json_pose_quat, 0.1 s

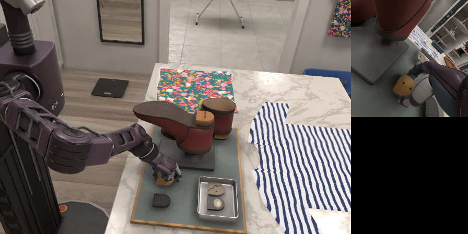R 506 -134 930, 0 0 -100, 100 1 0, 48, tips 13 9 105, 20 69 105, 5 69 105, -8 34 52, -17 33 47. Base. Camera 585 -879 1752, -6 79 -61, 99 11 4
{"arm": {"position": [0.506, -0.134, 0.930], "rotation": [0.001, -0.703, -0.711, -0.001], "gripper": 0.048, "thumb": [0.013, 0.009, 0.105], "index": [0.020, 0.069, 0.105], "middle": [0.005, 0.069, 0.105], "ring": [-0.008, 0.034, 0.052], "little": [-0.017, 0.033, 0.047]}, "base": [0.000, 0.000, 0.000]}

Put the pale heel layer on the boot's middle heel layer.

{"arm": {"position": [0.506, -0.134, 0.933], "gripper": 0.033, "thumb": [0.014, 0.035, 0.100], "index": [0.019, 0.056, 0.104], "middle": [0.005, 0.054, 0.102], "ring": [-0.008, 0.034, 0.051], "little": [-0.017, 0.033, 0.046]}}
